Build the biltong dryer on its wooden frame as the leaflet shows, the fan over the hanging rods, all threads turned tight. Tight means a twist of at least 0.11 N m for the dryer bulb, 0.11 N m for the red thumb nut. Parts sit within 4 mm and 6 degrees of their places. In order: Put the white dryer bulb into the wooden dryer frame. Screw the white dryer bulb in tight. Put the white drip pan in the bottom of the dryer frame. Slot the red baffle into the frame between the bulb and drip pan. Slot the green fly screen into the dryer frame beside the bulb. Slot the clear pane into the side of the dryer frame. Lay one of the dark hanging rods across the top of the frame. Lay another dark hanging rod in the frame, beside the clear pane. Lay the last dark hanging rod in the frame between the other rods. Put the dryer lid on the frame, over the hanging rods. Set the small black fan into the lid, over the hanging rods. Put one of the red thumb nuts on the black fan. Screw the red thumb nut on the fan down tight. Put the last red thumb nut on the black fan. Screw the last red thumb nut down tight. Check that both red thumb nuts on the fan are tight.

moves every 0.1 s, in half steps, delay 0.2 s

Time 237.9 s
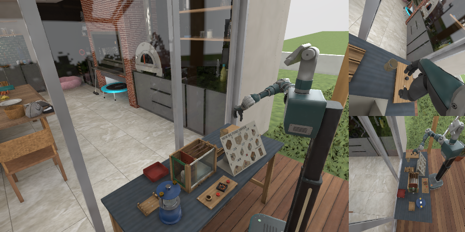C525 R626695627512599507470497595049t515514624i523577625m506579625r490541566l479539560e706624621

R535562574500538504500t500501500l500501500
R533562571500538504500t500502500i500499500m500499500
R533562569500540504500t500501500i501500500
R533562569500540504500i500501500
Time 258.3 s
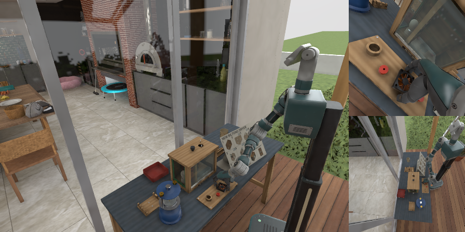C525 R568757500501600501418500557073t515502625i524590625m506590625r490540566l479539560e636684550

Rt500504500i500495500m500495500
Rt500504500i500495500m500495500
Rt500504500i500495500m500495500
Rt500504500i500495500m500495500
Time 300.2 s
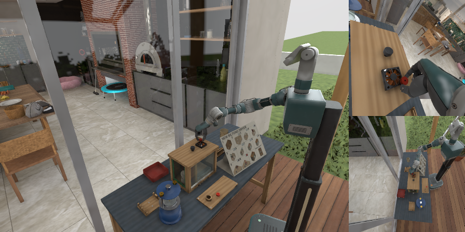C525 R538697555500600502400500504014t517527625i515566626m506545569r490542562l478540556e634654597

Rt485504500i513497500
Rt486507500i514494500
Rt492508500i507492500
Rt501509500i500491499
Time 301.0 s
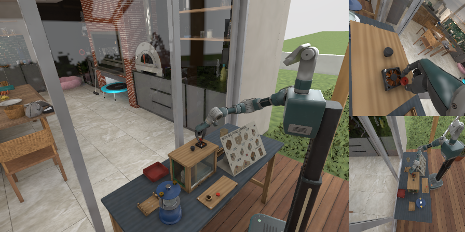C525 R538697555500600502400500504001t503536624i528559626m506545569r490542562l478540556e634654597

Rt509505499i494493497
Rt509506498i493493497
Rt510506498i493493497
Rt510507497i494492497
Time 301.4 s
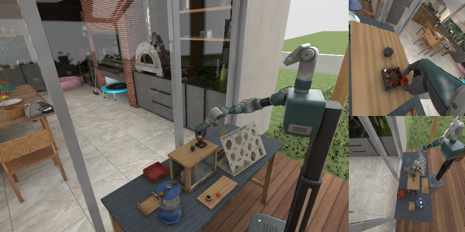C525 R538697556500600502400500504006t508532625i523562626m506545569r490542562l478540556e634654597

Rt509509497i495491497
Rt508510497
hold
Rt503498500i499502500
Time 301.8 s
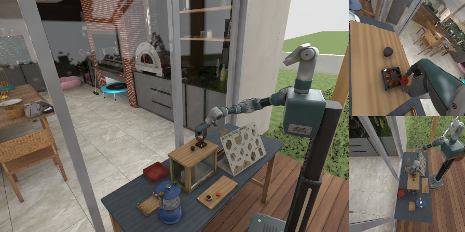C525 R538697556500600502400500504009t516530625i516563626m506545569r490542562l478540556e634654597

Rt502495500i499505500
Rt499496500
Rt493498500i505502500
Rt487502500i512498500
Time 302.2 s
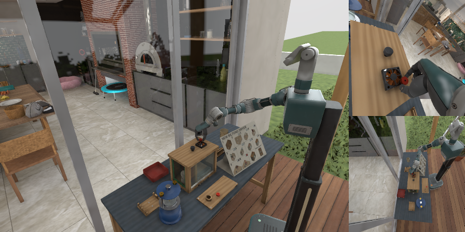C525 R538697555500600502400500504015t518526625i515567626m506545569r490542562l478540556e634654597

Rt485506500i515494500
Rt489508499i510493499
Rt497509499i502492499
Rt504510499i496490498
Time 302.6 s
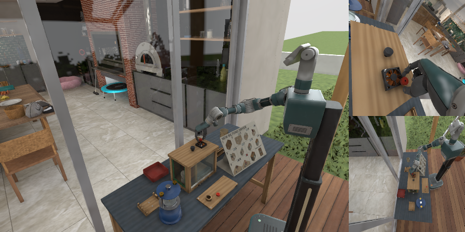C525 R538697555500600502400500504006t501532624i531561625m506545569r490542562l478540556e634654597

Rt508510499i494490498
Rt508505500i495492498
Rt508505500i495493498
Rt509505499i495493497
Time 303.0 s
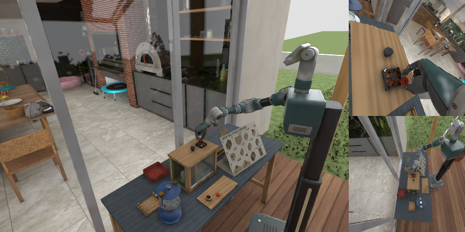C525 R538697555500600502400500504001t503536624i527559626m506545569r490542562l478540556e634654597

Rt510505498i495493497
Rt511506498i494493497
Rt511507498i494493497
Rt511508498i494492497
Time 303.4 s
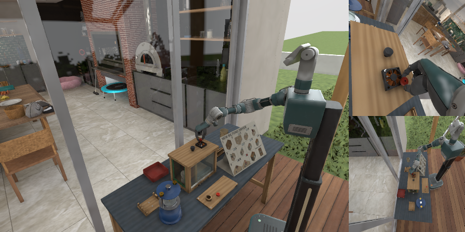C525 R538697556500600502400500504007t508532625i523562626m506545569r490542562l478540556e634654597

Ri495491497
Rt508510497
Rt504499499i498501500
Rt502496499i499504500
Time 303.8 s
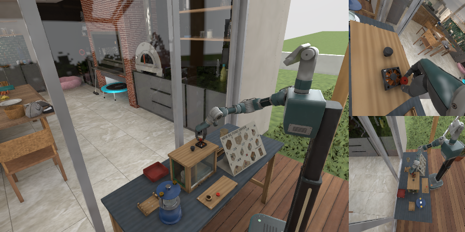C525 R538697556500600502400500504009t516530625i515563626m506545569r490542562l478540556e634654597

Rt501496500i499505500
Rt496497500i503503500
Rt490501500i510500500
Rt485505500i514495500
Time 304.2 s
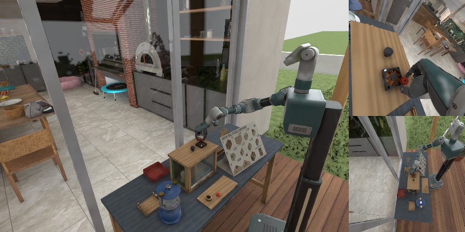C525 R538697555500600502400500504016t515525624i517568626m506545569r490542562l478540556e634654597

Rt486507500i513493500
Rt494508500i506493499
Rt502509499i498491498
Rt508511499i494490498
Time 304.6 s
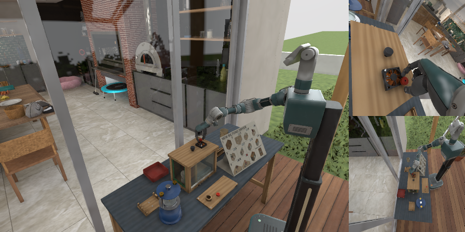C525 R538697555500600502400500504005t501533625i531560625m506545569r490542562l478540556e634654597

Rt509507500
Rt508505500i495492498
Rt509505499
Rt509505498i494493496
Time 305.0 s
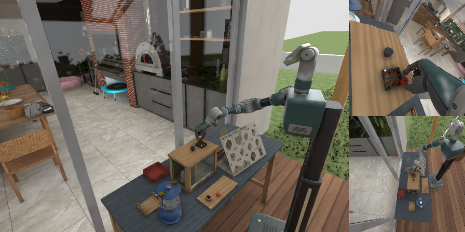C525 R538697556500600502400500504003t504535625i527560626m506545569r490542562l478540556e634654597

Rt510506498i494493496
Rt511506498i493492497
Rt511507497i494491497
Rt510508497i494490497
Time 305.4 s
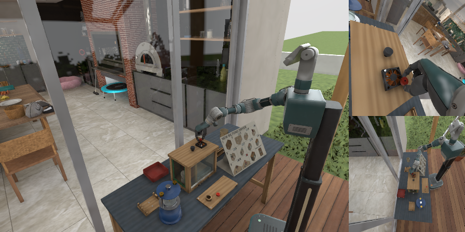C525 R538697556500600502400500504007t508532624i522563626m506545569r490542562l478540556e634654597

Rt508510497
Rt504500500i498500500
Rt502497500i500503500
Rt501495500i499504500
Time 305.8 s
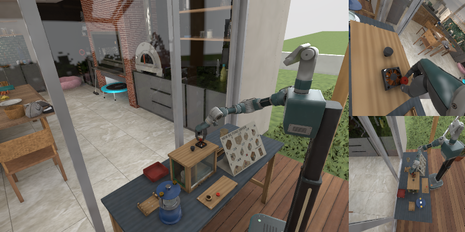C525 R538697556500600502400500504011t517529625i515565626m506545569r490542562l478540556e634654597

Rt498496500i501503500
Rt492499500i507501500
Rt486503500i513497500
Rt485507500i514494500
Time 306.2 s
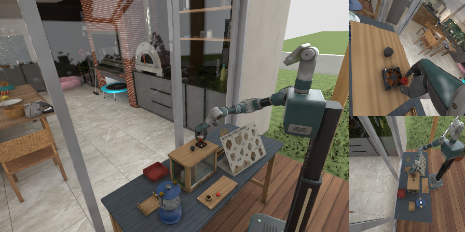C525 R538697555500600502400500504016t514525625i517568626m506545569r490542562l478540556e634654597

Rt491508499i509493499
Rt499509499i501492498
Rt506510499i496490498
Rt508510499i494490498
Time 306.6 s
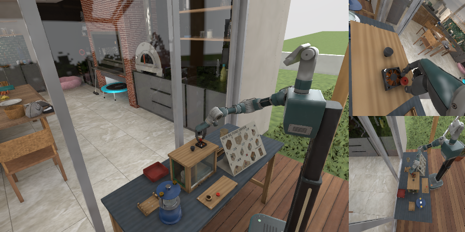C525 R538697555500600502400500504004t501533624i530560625m506545569r490542562l478540556e634654597

Rt508505500i495493498
Ri495493498
Rt509505499i495494497
Rt509505498i494494497
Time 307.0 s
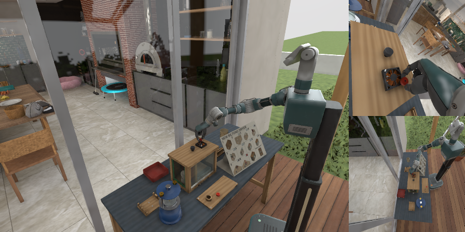C525 R538697555500600502400500504002t504535625i527559626m506545569r490542562l478540556e634654597

Rt511506498i494493497
Rt511507497i494492497
Rt510508497i494491497
Rt509509497
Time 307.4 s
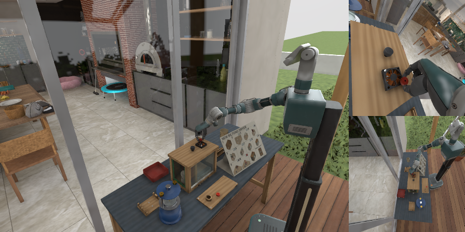C525 R538697556500600502400500504008t510531625i521562626m506545569r490542562l478540556e634654597

hold
Rt503499500i498502500
Rt502496500i498505500
Rt501496500i499505500
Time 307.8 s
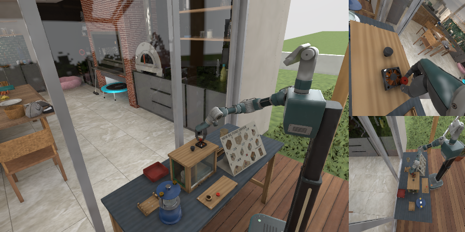C525 R538697556500600502400500504011t516528624i515564626m506545569r490542562l478540556e634654597

Rt495498500i504503500
R501500497t488501500i511499500
Rt485506500i515495500
Rt488508500i512493500
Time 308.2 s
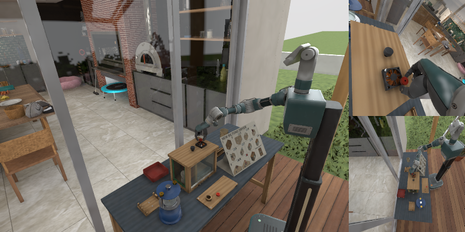C525 R538697555500600502400500504016t512526625i520568626m506545569r490542562l478540556e634654597

Rt496509499i504492499
Rt503510499i497490498
Rt508510499i494489498
Rt509506500i495492498
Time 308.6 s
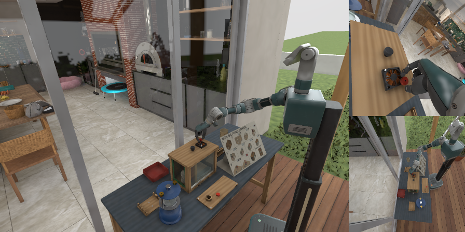C525 R538697556500600502400500504002t502535624i530559625m506545569r490542562l478540556e634654597

Ri495493498
Rt509505499i495493497
Rt509505498i494493497
Rt510506498i493493497
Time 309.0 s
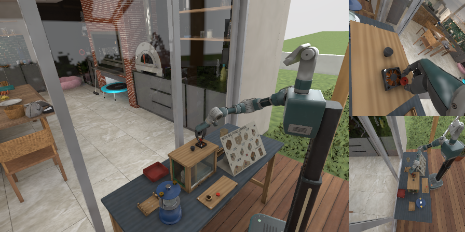C525 R538697555500600502400500504003t504534625i527560626m506545569r490542562l478540556e634654597

Rt511507498i493492497
Rt511508498i494492497
Rt510509497i496491497
Rt508510497
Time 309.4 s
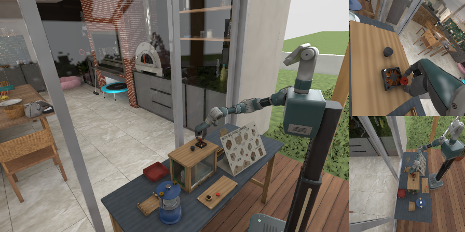C525 R538697556500600502400500504008t511531625i519563626m506545569r490542562l478540556e634654597

Rt504499499i498500499
Rt503496500i499503500
Rt502495500i499504500
Rt498497500i502503500
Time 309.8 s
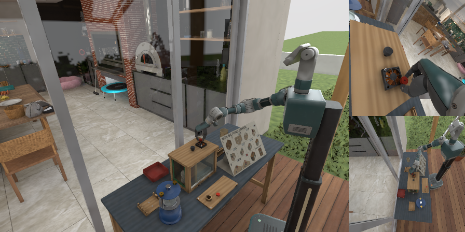C525 R538697556500600502400500504013t517527624i515566626m506545569r490542562l478540556e634654597

Rt490500500i508501500
Rt485504500i513497500
Rt486507500i514494500
Rt493508499i508492499
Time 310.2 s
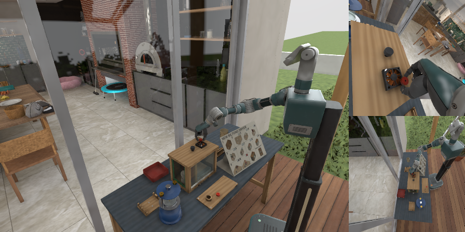C525 R538697555500600502400500504013t505527625i525566626m506545569r490542562l478540556e634654597

Rt501509499i500491498
Rt507510499i495489498
Rt508510499i494490497
Rt508505500i495492498
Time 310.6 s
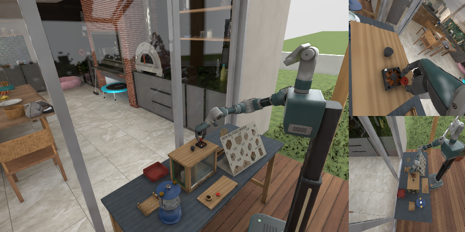C525 R538697555500600502400500504001t503536624i529558625m506545569r490542562l478540556e634654597

Rt508505499i494493497
Rt509505499i494493497
Rt509506498i493493497
Rt510507498i494493497
